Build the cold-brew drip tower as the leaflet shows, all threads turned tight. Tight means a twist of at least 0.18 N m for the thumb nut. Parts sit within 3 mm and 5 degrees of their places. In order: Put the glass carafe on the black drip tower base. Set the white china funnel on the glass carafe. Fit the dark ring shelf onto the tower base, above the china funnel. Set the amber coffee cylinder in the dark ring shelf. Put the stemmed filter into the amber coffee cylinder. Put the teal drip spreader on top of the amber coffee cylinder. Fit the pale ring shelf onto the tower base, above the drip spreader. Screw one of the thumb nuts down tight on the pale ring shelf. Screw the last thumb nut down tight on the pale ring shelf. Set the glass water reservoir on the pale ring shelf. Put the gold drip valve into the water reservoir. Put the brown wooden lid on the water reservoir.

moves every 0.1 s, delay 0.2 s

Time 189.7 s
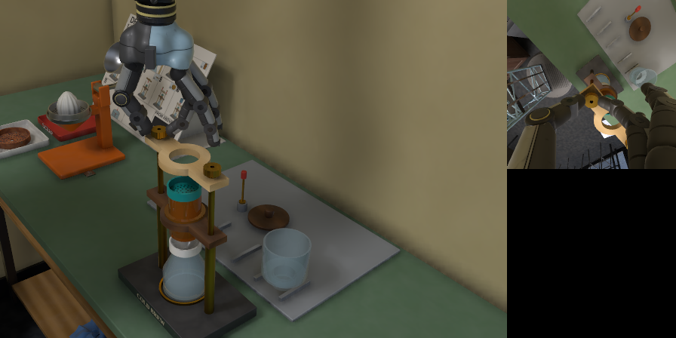C531 R468608467500600500599500487020t500477676i530594676m500521677r470595676e422432462

R500500499499557500500e488507529
R499500499499557500500
R499500499499556500500t500507497m500490496
R499500499499554500500
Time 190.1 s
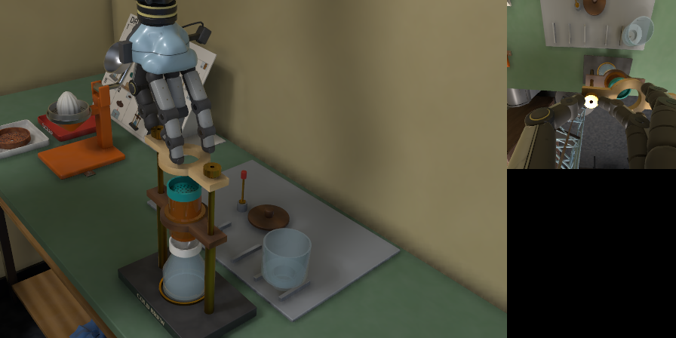C531 R468608466500600500557501418020t500477676i530594676m500520677r470595676e418434472

R499500499499553500500e487511530
R499500500499552500500t500508497
R500500500499551500500
R500500500499550500500m500489496
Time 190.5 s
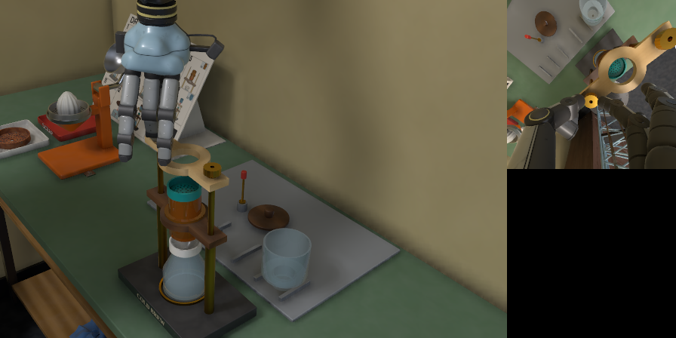C531 R468608466500600500481500402021t500476676i530594676m500520677r470595676e413438484

R500500500500550500500
R500500500500549500500
R500500500499548500500e488515525
R500500500499544500500
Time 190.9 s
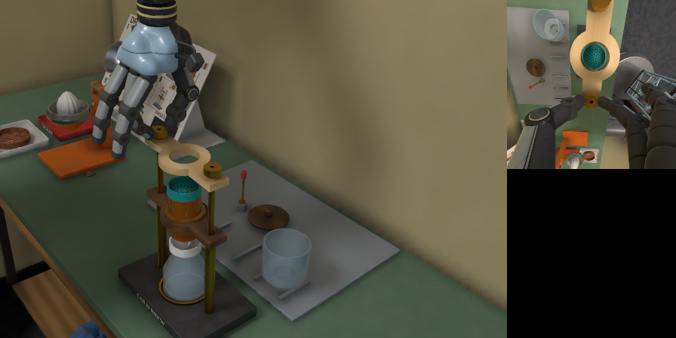C531 R468608466500600500420500440021t500477675i530594676m500521677r470595676e409443494

R500500500499537500500
R500500500500526500500
R501500500500513500500
hold
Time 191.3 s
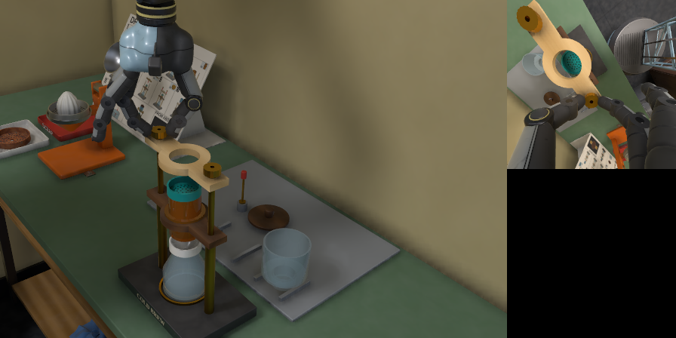C531 R467608466500600500400500500021t500477675i530594676m500521677r470595676e405448503

hold
R500500500500501500500t500506498m500490497
R500500500500502500500t500502500m500496499
Rt500499500m500500501
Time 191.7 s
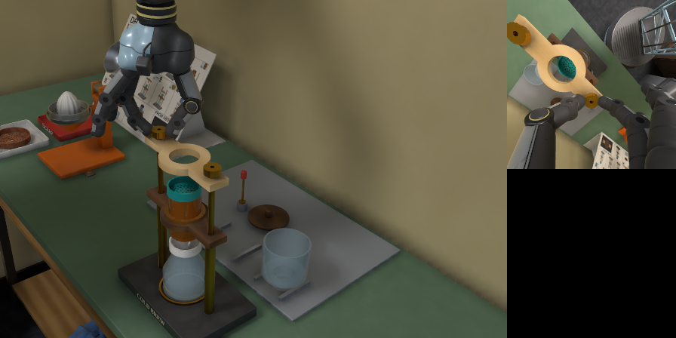C531 R467608466500600500401500512021t500477675i530594676m500521677r470595676e405449504

R500499500500495500500m500501500e499500500
R500499500500478500500t500499500e502494493
R500499500500462500500t500499500m500501499
R500499499501454500500t500497500i500502499m500502500r500502499
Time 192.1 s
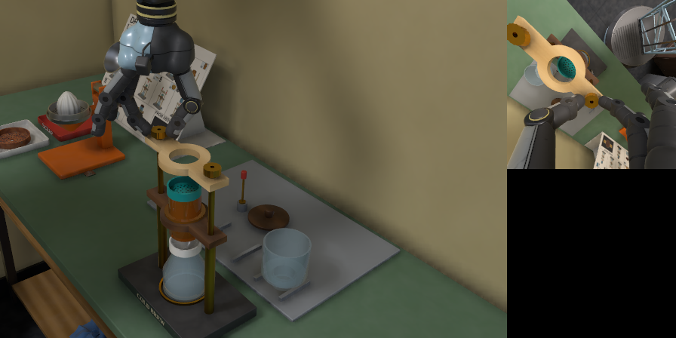C531 R467608466500600500401500511023t500476676i530594676m500523678r470595676e404449505

R500499499501452500500t500493500i500509496m500506500r500509496
R500499500500451500500t500492500i500516492m500506500r500517491e509487479
R500500500500451500500t500495500i500521488r500517490
R500500500500450500500t500498500i500519487m500502500r500516489
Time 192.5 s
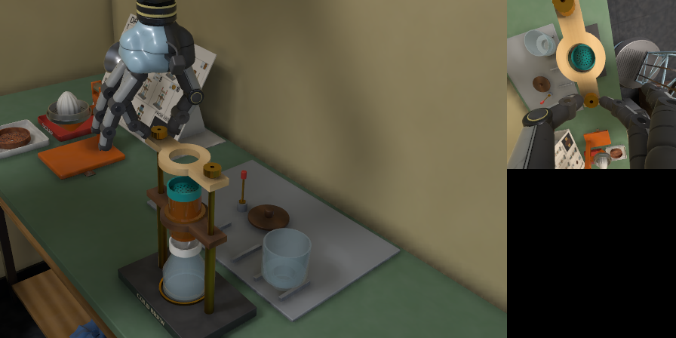C531 R468608466500600500412500452029t500473676i530596675m500525678r470597675e408444496

R500500499501449500500i500514490r500514489
R500499499501448500500i500509493r500511491
R500499500501447500500i500505496e509491476
R500500501500446500500i500502498r500504497
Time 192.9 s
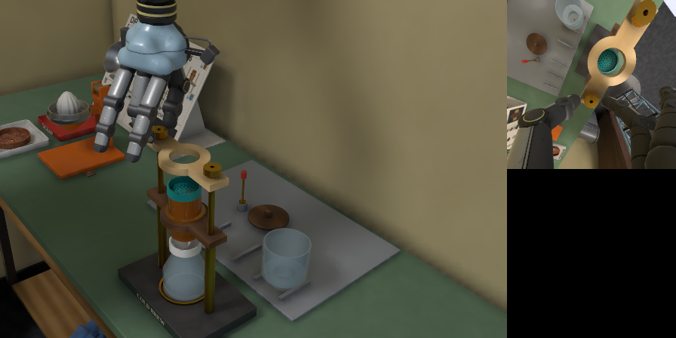C531 R468608466500600500467500406038t500468676i530619662m500530678r470617663e412439486

R499500500500446500500
R500500500501446500500
R500499499501446501500
R500500499500445501500
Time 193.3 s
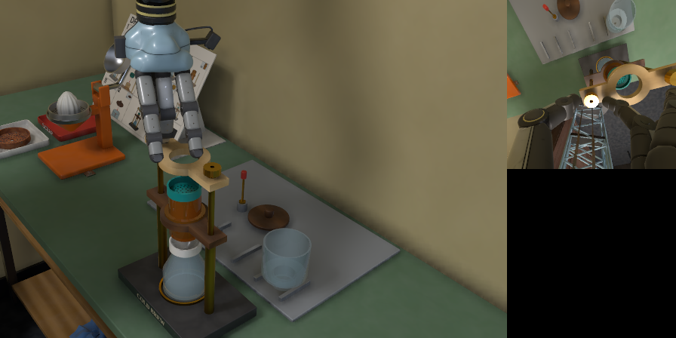C531 R468608466500600499543499410038t500468676i530624658m500530678r470625657e416435476

R499500500500445500500
R500501500501448500500
R500501499501458500500
R500501500501470500500
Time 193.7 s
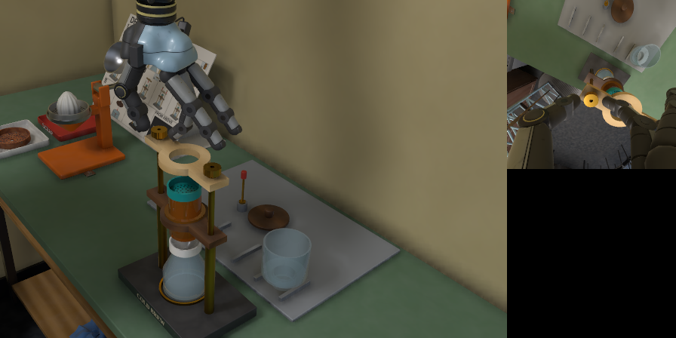C531 R468608466500600499595500469038t500468676i530624657m500530678r470625657e420433466

R499500501500485500500
R500500500
hold
hold
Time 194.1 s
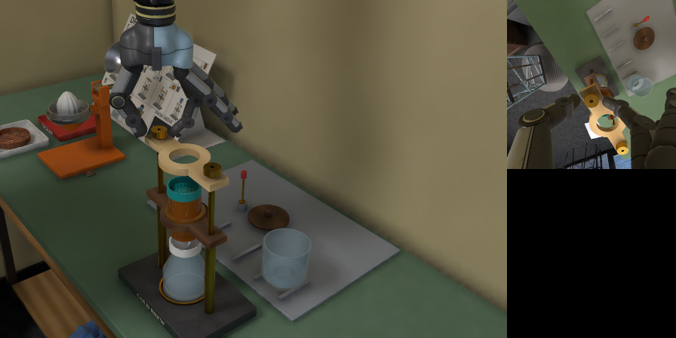C531 R468608466501600500599499515038t500468676i530624657m500530678r470625657e423432460

Rt500502500m500499500
R499500500t500505500m500496500
R499500501
Rt500505500m500496500
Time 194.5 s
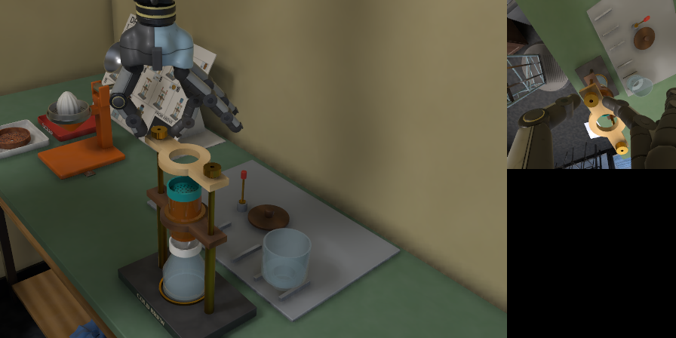C531 R468608466501600500599500515037t500469676i530624657m500529678r470625657e423432460

Rt500505500m500496500
Rt500505500m500496500
Rt500505500m500496500
Rt500499500m500496500
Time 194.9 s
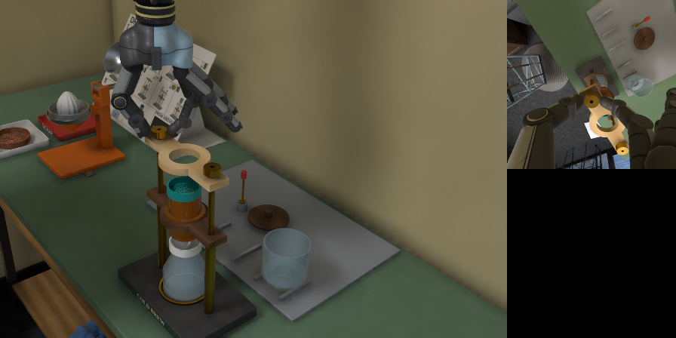C531 R467608467500600500599500514027t500474676i530624657m500524678r470625657e423432460

Rt500505498i500499501m500493497r500499501
Rt500513495i500493506m500480492r500493506
Rt500521491m500470486
Rt500521491i500492506m500470486r500492506
R500499500500502500500t500521491i500492506m500470486r500492506
R500500500500513500500i500492506r500492506
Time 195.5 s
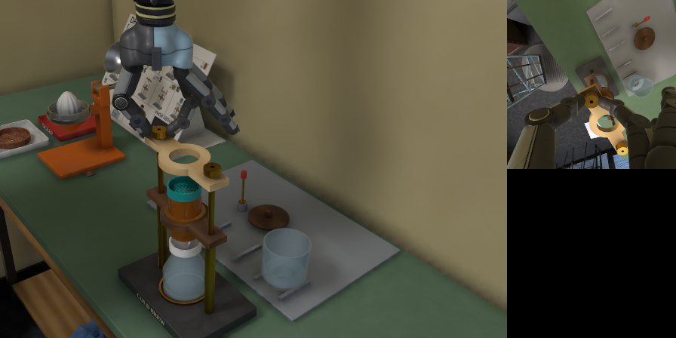C531 R467608467500600500599500514020t500477675i530619662m500521677r470619662e423432460

R500500500500525500500i500492505r500492505
R500500500500530500500t500520492i500492505r500492505
R500500500500530500500i500492505r500492505
R500500500500528500500i500492505r500492505
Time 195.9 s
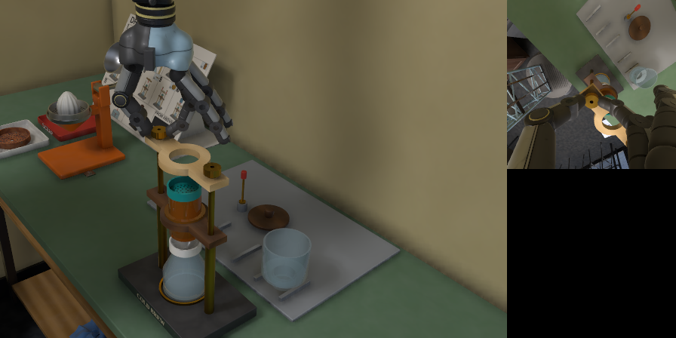C531 R467608467500600500600500490020t500478675i530609669m500521677r470609668e422433462

R500500500500527500500i500492505r500492505
R500500500500526500500
R500500500500525500500
R500500499500525500500
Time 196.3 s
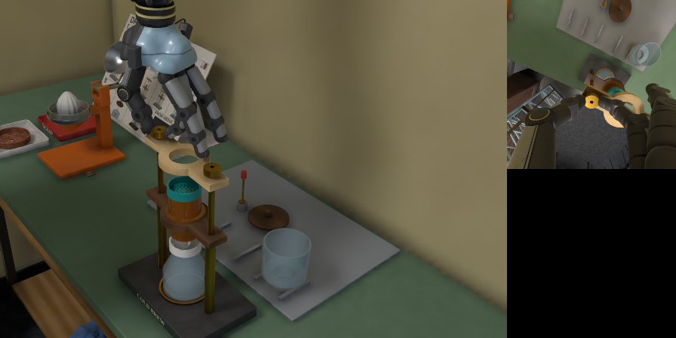C531 R467608467500600500587500452020t500478675i530600674m500521677r470600674e421433467

R500500499500525500500
R500500500500525500500
R500500500499525501500
R500500500499525501500
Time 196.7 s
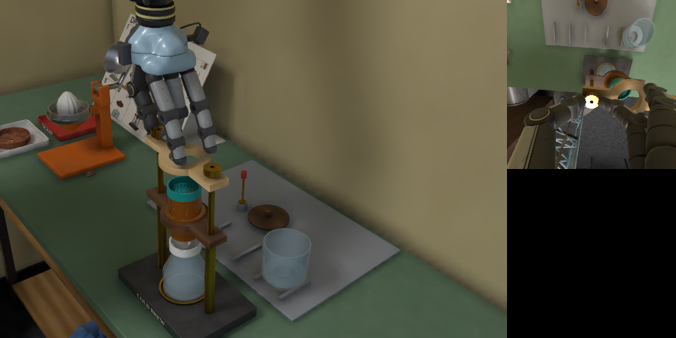C531 R467608467500600500564500424019t500478675i530598675m500520677r470598675e419434471

R500500500500525500500
R500500500500525499500e494504514
R500500499500526500500
R500500500500526500500
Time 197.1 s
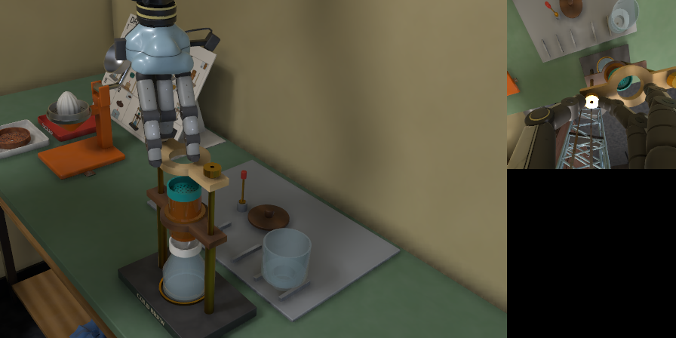C531 R467608467500600500533500406019t500478675i530598676m500520677r470598675e417436476

R501500500500524500500
R500500499500518500500
R500500499500512500500
R500500499500510500500
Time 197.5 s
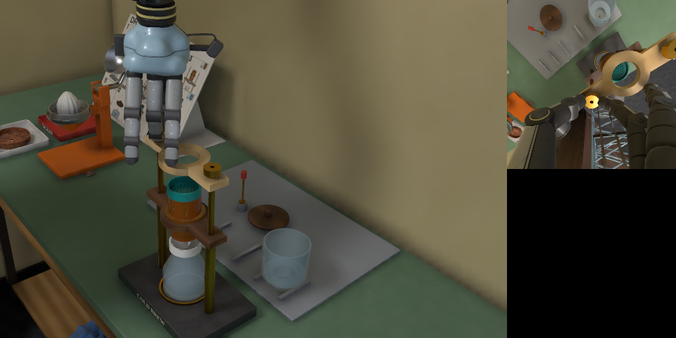C531 R468608467500600500499500400019t500478675i530598676m500521677r470598675e415437482

R500500500500498500500
hold
hold
hold
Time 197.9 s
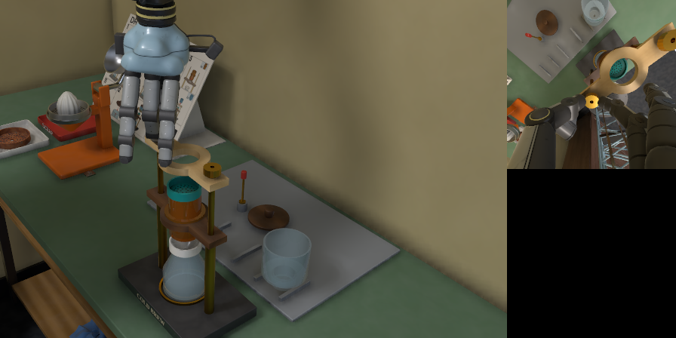C531 R467608467500600500495500400019t500478675i530598676m500521677r470598675e414438483

hold
R500500499500502500500t500513495m500480492
R500500500500504500500t500503499m500495499
Rt500499500m500501500
hold
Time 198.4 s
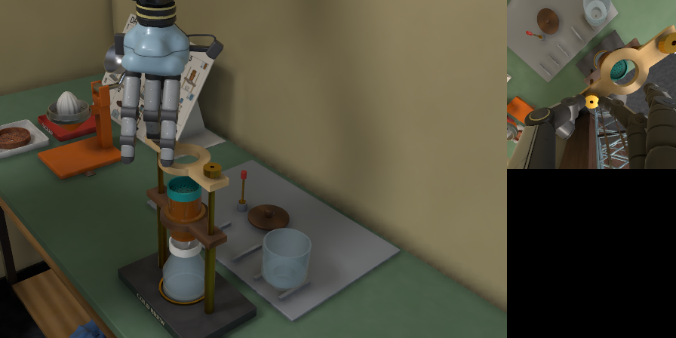C531 R467608467500600500495500400020t500478675i530598676m500521677r470598675e414438482

R500500499t500499500
R500498499m500500499
R500490500500499500500t500497500m500503500
R502481500500497500500t500491500i500511494m500509500r500511494
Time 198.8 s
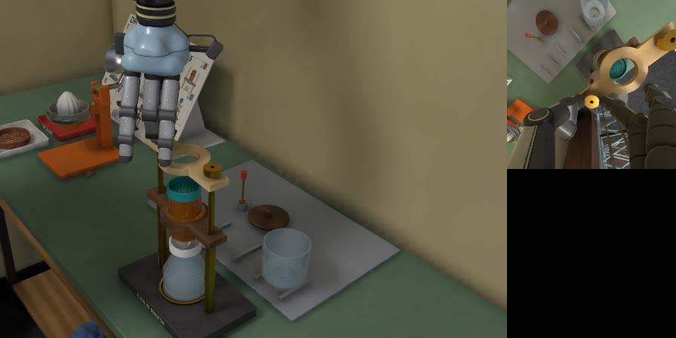C531 R467608467500600500493500400024t500476675i530598676m500523677r470598675e414438483

R509469499500496500500t500487500i500515491m500512501r500515491
R517465499500493500500t500486500i500514491m500513501r500515490
R529478498500481500500t500487501i500510493m500512501r500511492
R537497498500468501500t500488500i500510492m500512500r500511491
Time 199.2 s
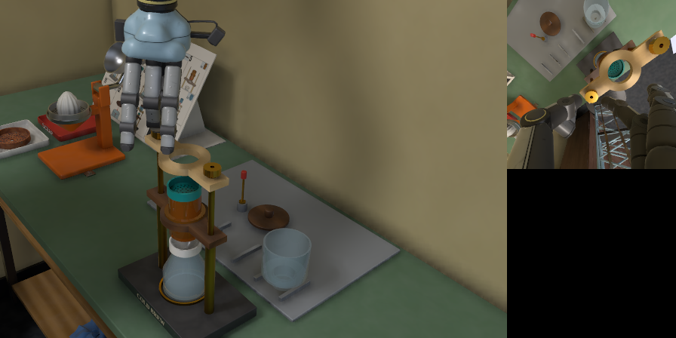C531 R469601466500600500496500400037t500469675i530606671m500530677r470606671e409434481

R545514497500462501500t500488500i500510491m500512500r500510492
R548523497500462500500t500487500i500509493m500512500r500508494
R548527497501463499500t500487500m500512500
R549528497501463499500t500487500m500512500
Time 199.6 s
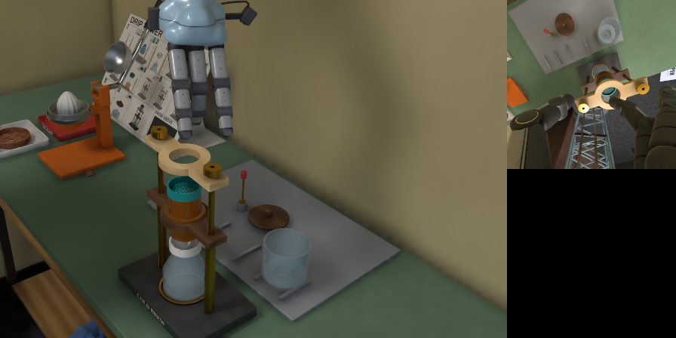C531 R483597465499600500535500406065t500455676i530619662m500544678r470620661e415435477

R551529496501463500500t500487500m500512500e546530487
R550530497501462500500t500487500m500512500r500502498e545532486
R546534498501461499500
R541538497501462499500
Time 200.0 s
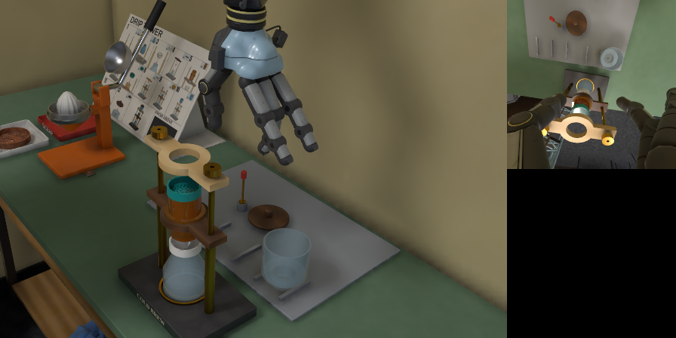C531 R504609464499600499578500438094t500441676i530624657m500558678r470623659e435447472

R534544497501472499500
R527549498501484499500
R517552500501493498500
R509552500
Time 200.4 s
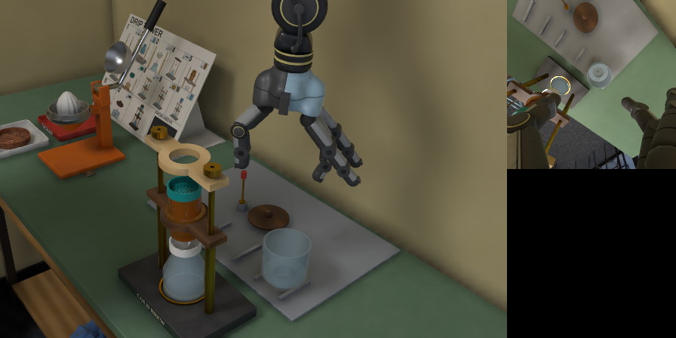C531 R521624462499600499599501484110t500432676i530624657m500566678r470623659e453462466

R503543500
R501532500
R499520500
R499512500
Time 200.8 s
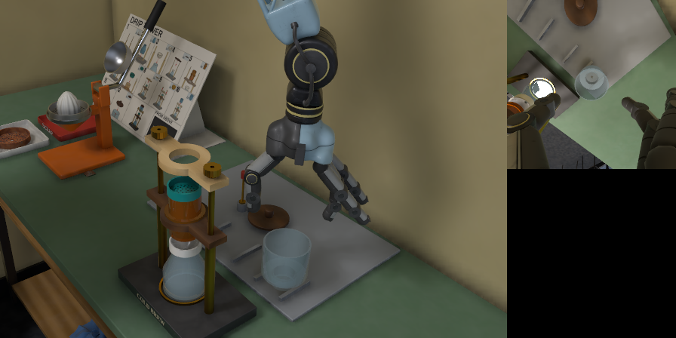C531 R526645462499600500600501491111t500432676i530624657m500566678r470623659e464478464

R500506500
R500503500500500500500
hold
hold
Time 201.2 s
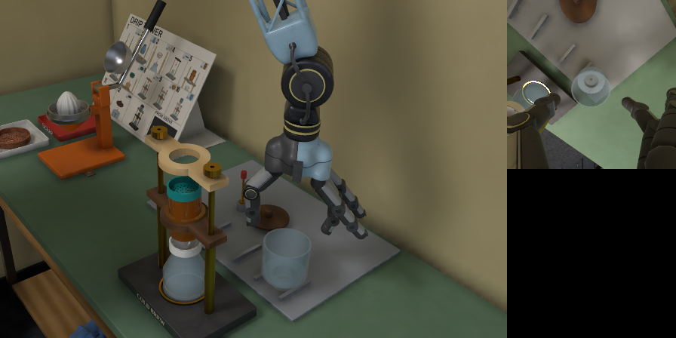C531 R526651462500600500600500491111t500432676i530624657m500566678r470623659e466483464

hold
R499507501t500505500m500497500r500502498
R499514501t500502500m500499500
R499521501t500508501i500497502m500490501r500500499
R500524501t500500499i500501500m500499500r500502498
